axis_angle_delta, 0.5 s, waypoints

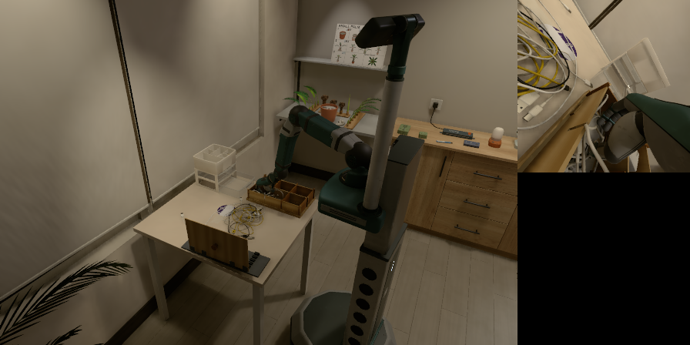R 615 -137 35, 8 -25 -96, 100 6 6, 33, tips 16 23 125, 24 71 126, 6 71 125. Base. Camera -329 1239 1151, 50 -70 -51, -82 -58 0

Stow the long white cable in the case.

position: -1.8 -1.2 13.4; rotation: 0.49 0.62 -0.61 8.0; gripper: 3.3; thumb: 0.0 0.0 0.0; index: -0.1 0.0 0.0
base: 0.0 0.0 0.0
